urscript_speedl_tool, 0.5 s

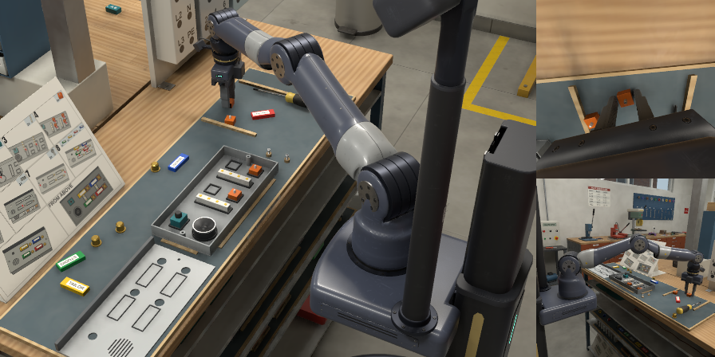R -124 1261 1838, 0 100 -1, 28 1 96, 32. Base. Camera 1293, -1 64 77, 100 2 0

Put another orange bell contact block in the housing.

speedl(in_tool([-0.001, 0.000, -0.001, 0.00, 0.00, 0.00]), a=5)
rq_move(251)
set_base([0.000, 0.000, 0.000])
